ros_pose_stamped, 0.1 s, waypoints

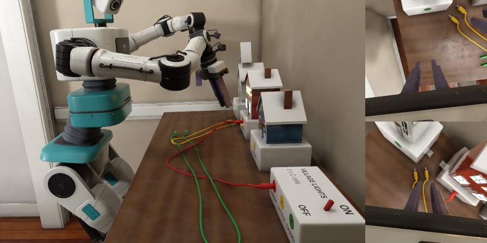R 516 8 93, 35 9 -93, 50 -86 10, 24. L 416 180 151, 0 0 -100, 0 -100 0, 28. Base. Camera 414 -1113 352, -6 96 -28, 100 4 -5
right_pose: {position: {x: 0.5157, y: 0.0081, z: 0.0926}, orientation: {x: 0.947, y: 0.262, z: 0.185, w: 0.001}}
right_gripper: {position: 0.0245}
left_pose: {position: {x: 0.4163, y: 0.1800, z: 0.1515}, orientation: {x: 1.000, y: 0.001, z: -0.001, w: 0.002}}
left_gripper: {position: 0.0280}
base: {forward: 0.0000, left: 0.0000, turn_left: 0.000}

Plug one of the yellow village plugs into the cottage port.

right_pose: {position: {x: 0.5508, y: 0.0238, z: 0.0666}, orientation: {x: 0.931, y: 0.312, z: 0.190, w: -0.003}}
left_pose: {position: {x: 0.4168, y: 0.1795, z: 0.1515}, orientation: {x: 1.000, y: 0.001, z: 0.000, w: 0.000}}
